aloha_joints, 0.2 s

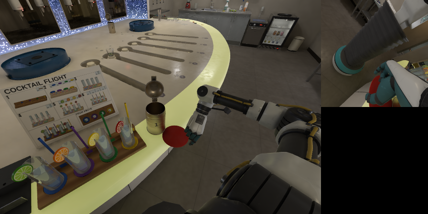R joints -9 78 102 115 -89 -120, 301 -421 28, 19 13 -97, -57 82 0, 41, tips 15 9 124, 15 85 126, 6 44 75, -10 40 66, -22 39 60. Torso joints 405. Base. Head -35 41. Camera 63 -55 595, 60 -43 -67, -58 -81 0
[-0.153, 1.358, 1.785, 2.000, -1.548, -2.097, 0.43, 0.015, 0.009, 0.124, 0.015, 0.085, 0.126, 0.006, 0.044, 0.075, -0.010, 0.040, 0.066, -0.022, 0.039, 0.060, 0.405, 0.000, 0.000, 0.000, -0.619, 0.722]

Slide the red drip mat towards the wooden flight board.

[-0.112, 1.260, 1.768, 1.910, -1.605, -2.081, 0.43, 0.015, 0.008, 0.124, 0.015, 0.086, 0.126, 0.006, 0.044, 0.075, -0.010, 0.040, 0.067, -0.021, 0.039, 0.060, 0.405, 0.000, 0.000, 0.000, -0.617, 0.722]
